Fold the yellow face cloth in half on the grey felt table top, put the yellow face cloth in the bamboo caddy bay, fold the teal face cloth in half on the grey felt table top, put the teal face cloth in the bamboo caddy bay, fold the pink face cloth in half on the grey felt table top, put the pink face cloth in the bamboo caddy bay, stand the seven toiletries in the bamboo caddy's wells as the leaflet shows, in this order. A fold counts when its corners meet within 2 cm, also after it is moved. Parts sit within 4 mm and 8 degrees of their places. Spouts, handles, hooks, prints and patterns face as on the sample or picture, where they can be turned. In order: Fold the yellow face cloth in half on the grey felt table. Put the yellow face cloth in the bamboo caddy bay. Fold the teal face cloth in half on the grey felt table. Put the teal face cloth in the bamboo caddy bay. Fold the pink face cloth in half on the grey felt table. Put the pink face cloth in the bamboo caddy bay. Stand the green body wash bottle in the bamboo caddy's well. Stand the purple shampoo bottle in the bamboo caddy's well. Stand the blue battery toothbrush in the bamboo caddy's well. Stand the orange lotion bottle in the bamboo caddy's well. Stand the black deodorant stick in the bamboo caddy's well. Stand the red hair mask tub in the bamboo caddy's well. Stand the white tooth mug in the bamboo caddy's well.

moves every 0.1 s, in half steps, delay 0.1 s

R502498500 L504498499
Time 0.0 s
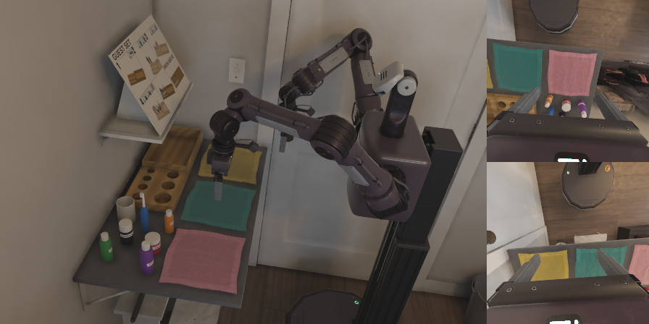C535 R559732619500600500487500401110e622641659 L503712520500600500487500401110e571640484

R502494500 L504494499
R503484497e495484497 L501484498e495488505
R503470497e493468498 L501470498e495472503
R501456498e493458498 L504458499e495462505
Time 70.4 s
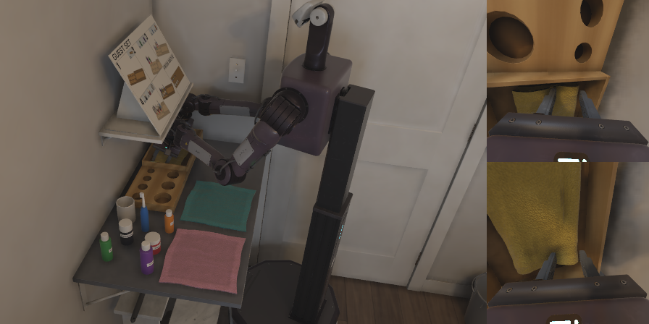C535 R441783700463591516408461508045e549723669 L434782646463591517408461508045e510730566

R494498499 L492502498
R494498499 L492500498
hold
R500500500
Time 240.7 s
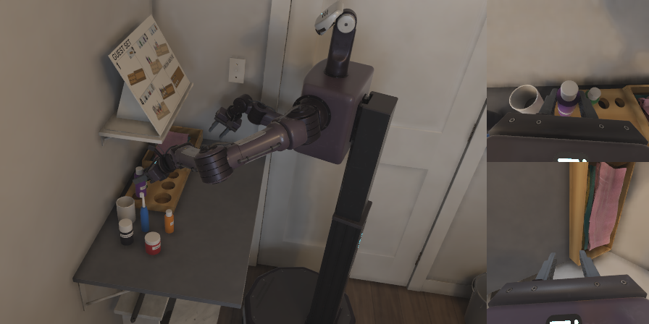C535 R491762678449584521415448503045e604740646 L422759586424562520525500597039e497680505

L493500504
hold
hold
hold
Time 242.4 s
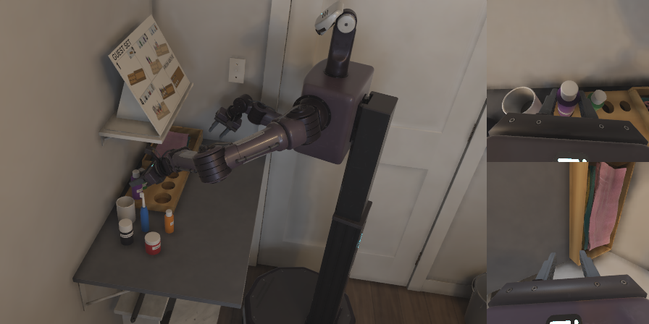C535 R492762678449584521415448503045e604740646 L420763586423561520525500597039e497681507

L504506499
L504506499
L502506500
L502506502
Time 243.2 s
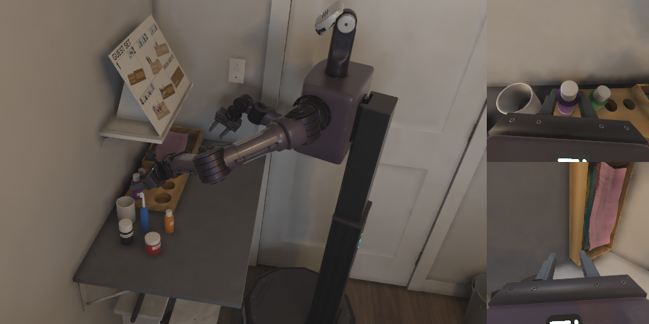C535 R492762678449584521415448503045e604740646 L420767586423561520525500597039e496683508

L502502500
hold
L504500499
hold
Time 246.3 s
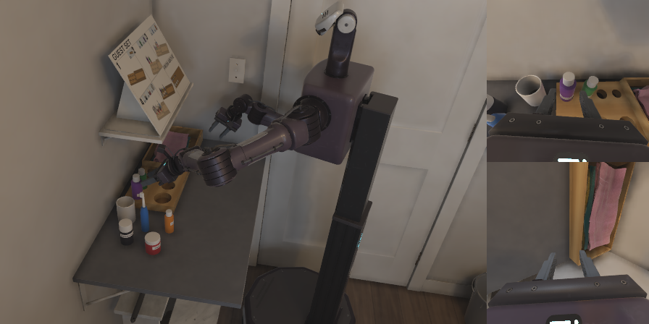C535 R492762678449584521415448503045e604740646 L431759583423561520525500597046e500678499

hold
L508496500500496500500
L512496498500490500500
L517496494500484500500
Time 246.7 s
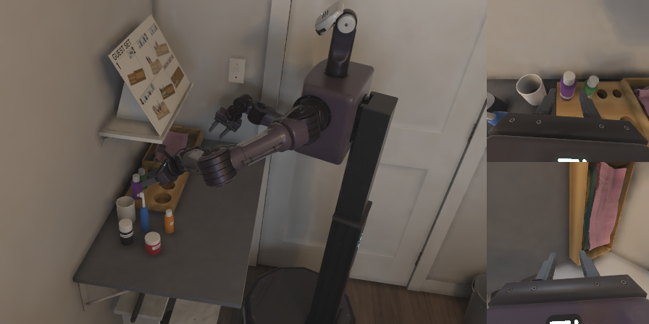C535 R492762678449584521415448503045e604740646 L432758583422561517522500598046e500679500

L521496494500478500500
L525498493498474498500
L527498490498472498500
L526498487500470500500
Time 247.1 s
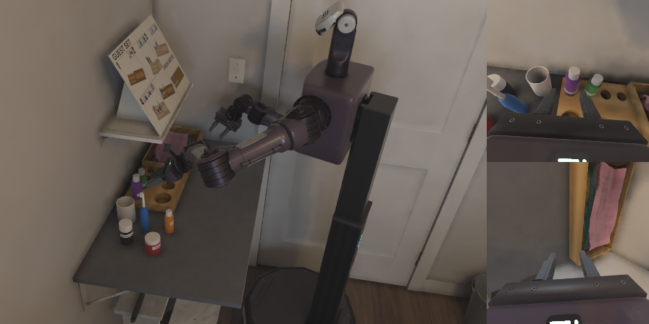C535 R492762678449584521415448503045e604740646 L437758581421561502503500600046e499683503

L524498487500470500500
L520498488500470500500
L518498486500470500500
L514498487500470500500
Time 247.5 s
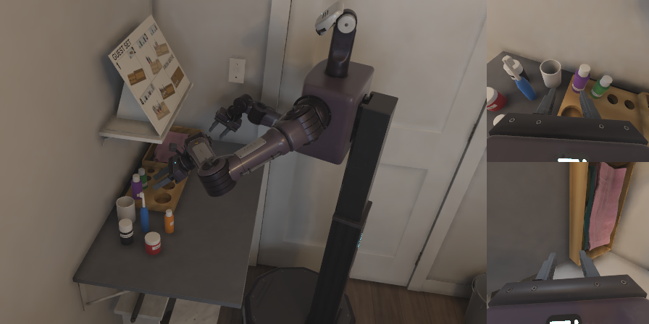C535 R492762678449584521415448503045e604740646 L441758578423562485480500598046e502697508

L510496488498470500500
L507498484498470500500
L504500481500468500500
L502500479500468500500
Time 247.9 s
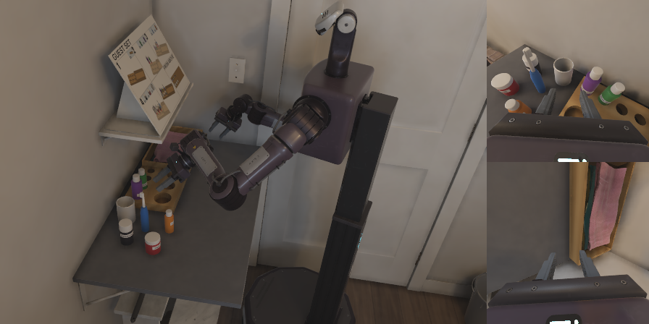C535 R492762678449584521415448503045e604740646 L442758574429562467458500591046e511716517

L501502477498470500500
L501504473498470502500
L502504469500470502500
L501508467500472500500e509514525
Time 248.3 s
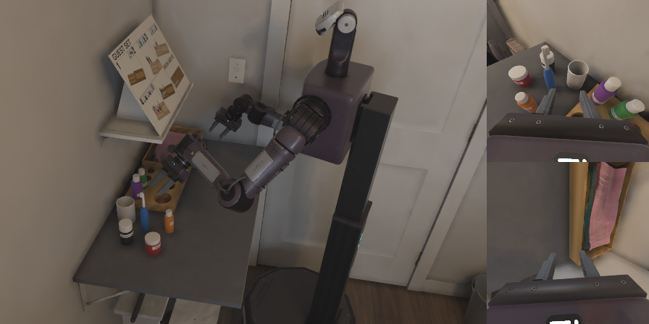C535 R492762678449584521415448503045e604740646 L442760568438562451438500579046e516722523

L499510465500472500500
L497510464500470502500
L496510462500470502500
L495510466500474500500
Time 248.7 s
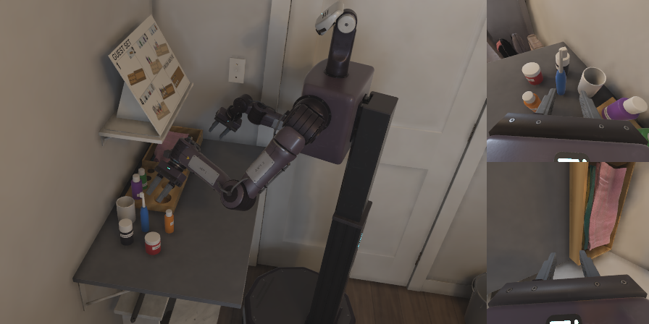C535 R492762678449584521415448503045e604740646 L441763560451562439422500563046e517724526

L497508474500480500500
L498504480498486500500
L499502486500490502500
L501500494
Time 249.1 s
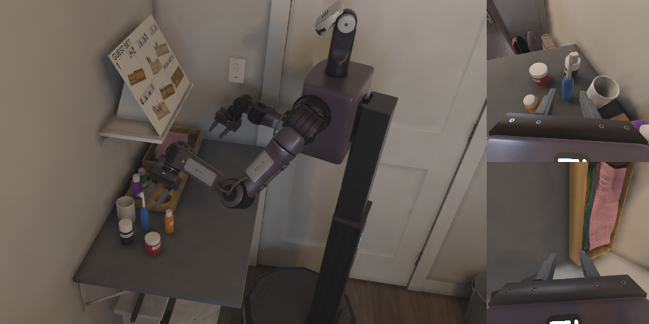C535 R492762678449584521415448503045e604740646 L440765555459562433415500553046e517724527

hold
hold
hold
L502500498
L499504494
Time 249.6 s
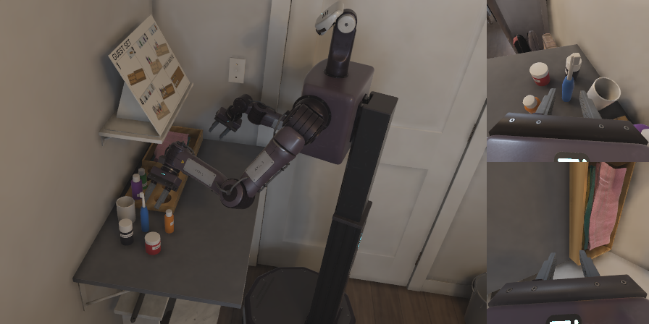C535 R492762678449584521415448503045e604740646 L440765555459562433415500552046e516724527

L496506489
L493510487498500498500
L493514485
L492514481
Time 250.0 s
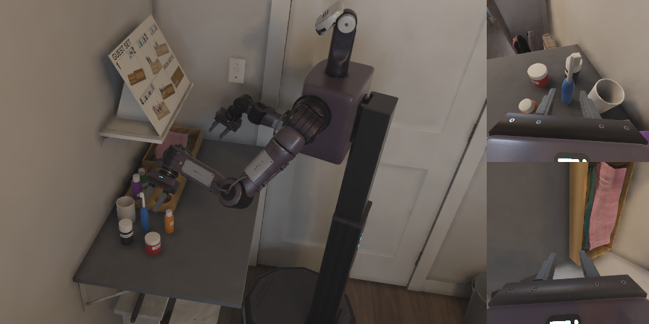C535 R492762678449584521415448503045e604740646 L438768552459561432415501552046e515722526

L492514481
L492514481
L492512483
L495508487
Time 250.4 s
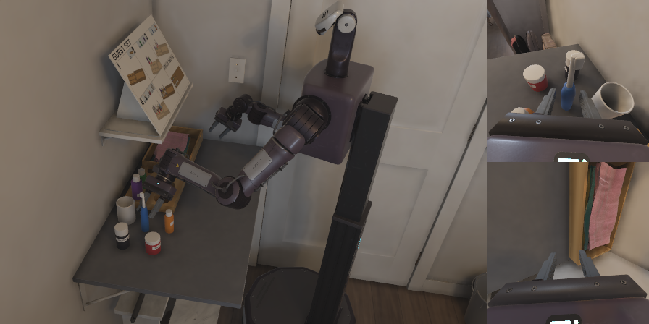C535 R492762678449584521415448503045e604740646 L436771548459561432415501552046e513720523

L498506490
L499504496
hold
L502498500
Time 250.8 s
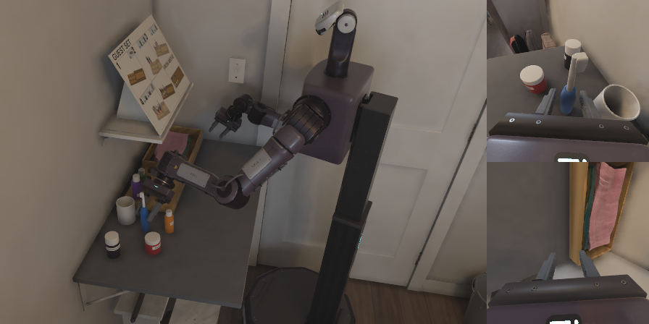C535 R492762678449584521415448503045e604740646 L435773546459561432415501552046e512719523

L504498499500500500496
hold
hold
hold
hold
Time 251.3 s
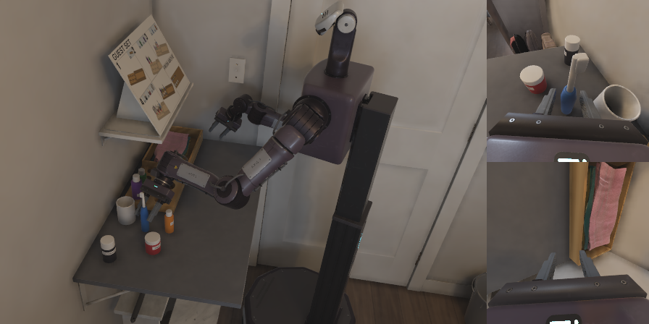C535 R492762678449584521415448503045e604740646 L435773546459561432415501552045e512719523

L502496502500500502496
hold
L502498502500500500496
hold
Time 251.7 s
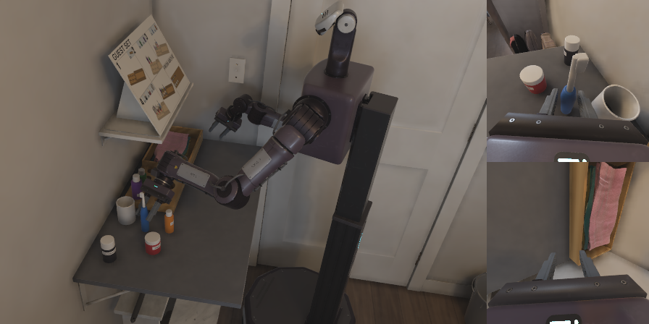C535 R492762678449584521415448503045e604740646 L435772546459561433415500552034e512719522

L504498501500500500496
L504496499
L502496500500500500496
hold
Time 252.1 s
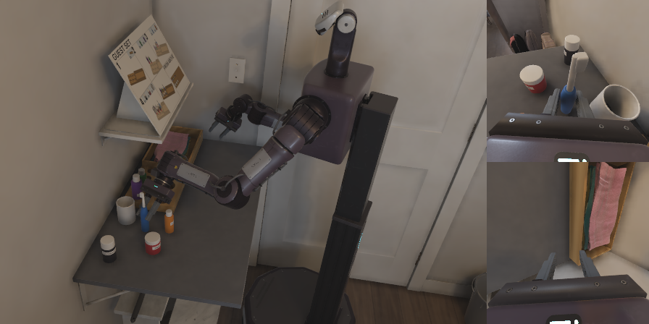C535 R492762678449584521415448503045e604740646 L435772546459561433415501552028e512719522

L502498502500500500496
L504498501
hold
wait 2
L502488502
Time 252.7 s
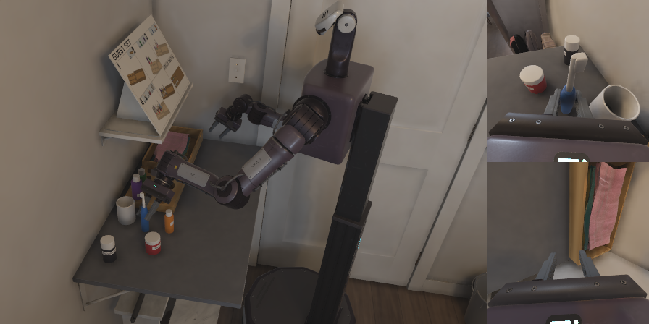C535 R492762678449584521415448503045e604740646 L435772546459561432415501552027e512719523

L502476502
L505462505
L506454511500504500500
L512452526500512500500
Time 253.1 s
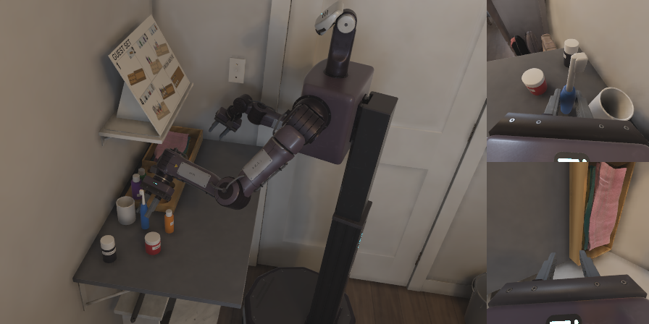C535 R491762678449584521415448503045e604740646 L435767547459562433415501553027e514721523

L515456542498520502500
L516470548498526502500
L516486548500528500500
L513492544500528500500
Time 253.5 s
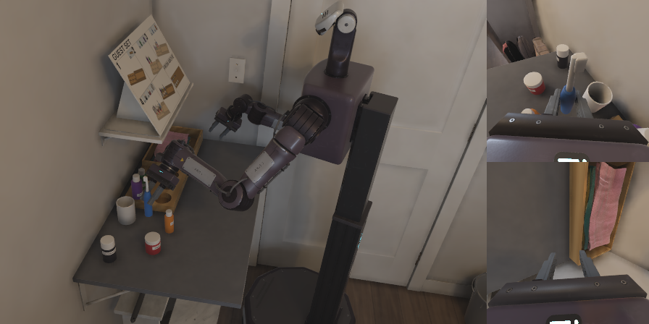C535 R492762678449584521415448503045e604740646 L437760556448561441425500566027e516722522

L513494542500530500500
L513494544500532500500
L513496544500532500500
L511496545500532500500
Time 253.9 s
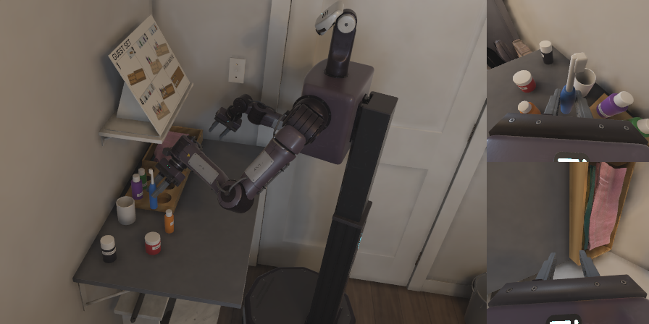C535 R492762678449584521415448503045e604740646 L440759566435561454443500582027e514719519

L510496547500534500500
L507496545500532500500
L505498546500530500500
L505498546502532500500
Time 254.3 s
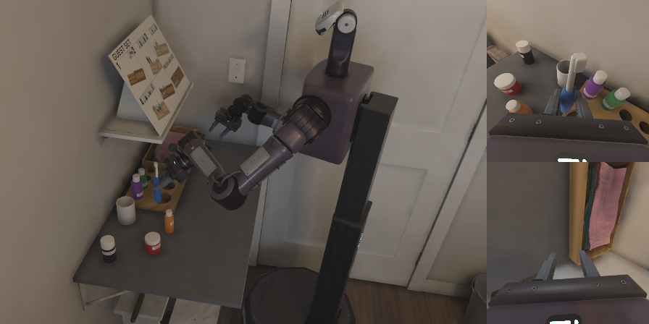C535 R492762678449584521415448503045e604740646 L441759576426561471465501594027e506709516

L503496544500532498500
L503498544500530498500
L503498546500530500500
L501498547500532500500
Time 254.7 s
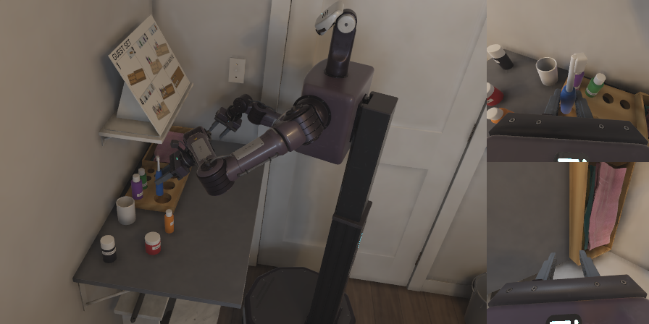C535 R492762678449584521415448503045e604740646 L441759586422561490487501599027e497692514

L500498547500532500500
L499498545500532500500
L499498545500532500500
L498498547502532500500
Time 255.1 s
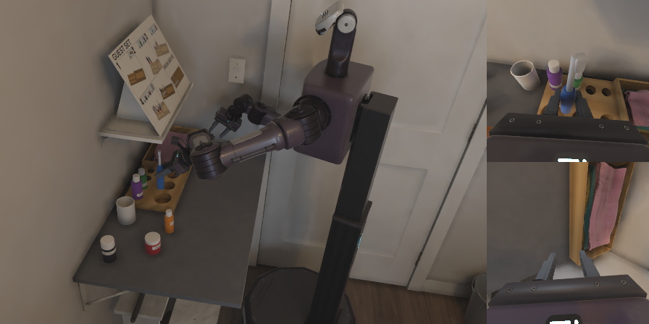C535 R492762678449584521415448503045e604740646 L440759596421561508512501599027e493681515

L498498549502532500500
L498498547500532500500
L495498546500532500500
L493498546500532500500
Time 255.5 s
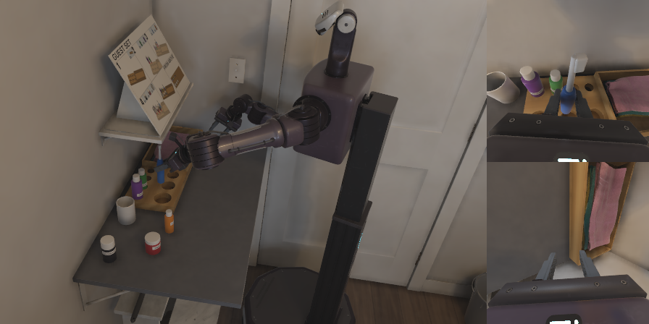C535 R492762678449584521415448503045e604740646 L439759607426561528535501594027e491676517

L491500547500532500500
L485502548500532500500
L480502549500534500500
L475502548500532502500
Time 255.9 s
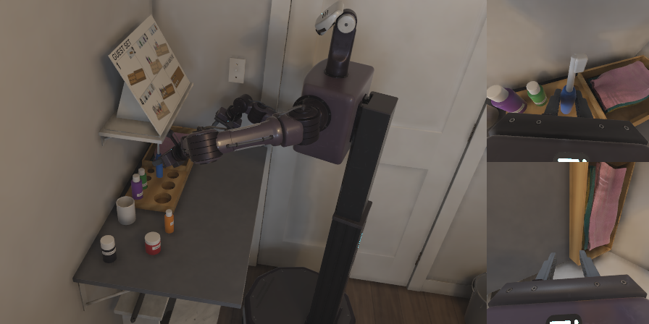C535 R492762678449584521415448503045e604740646 L436760617435562545557501582027e490674521

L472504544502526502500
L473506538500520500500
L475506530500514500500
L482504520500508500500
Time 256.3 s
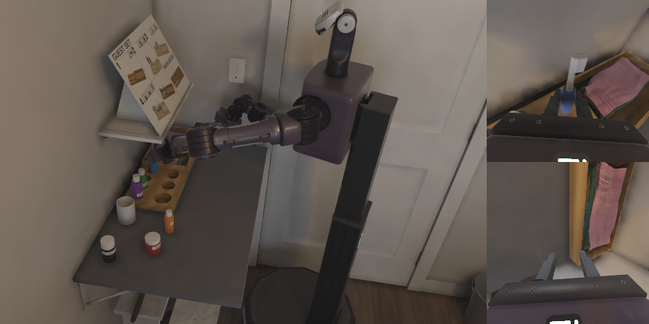C535 R491762678449584521415448503045e604740646 L429761627444561556572501570027e488676527

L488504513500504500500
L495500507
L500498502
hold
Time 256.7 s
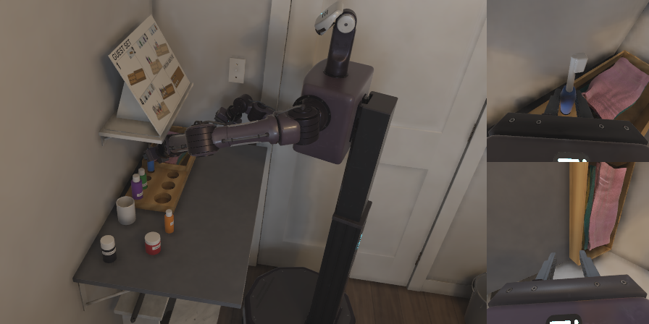C535 R492762678449584521415448503045e604740646 L426762629446561558574500568027e488677530

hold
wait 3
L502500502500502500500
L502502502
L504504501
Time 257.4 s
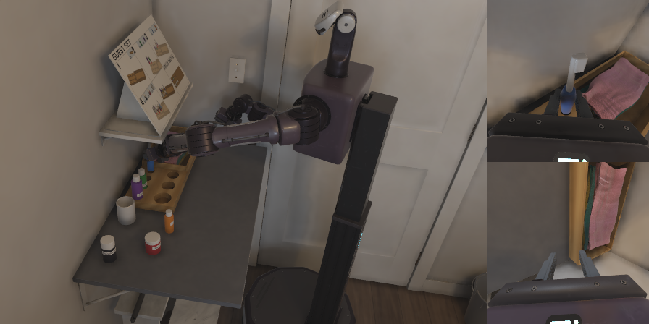C535 R492762678449584521415448503045e604740646 L426762629447561558574500567027e488677530

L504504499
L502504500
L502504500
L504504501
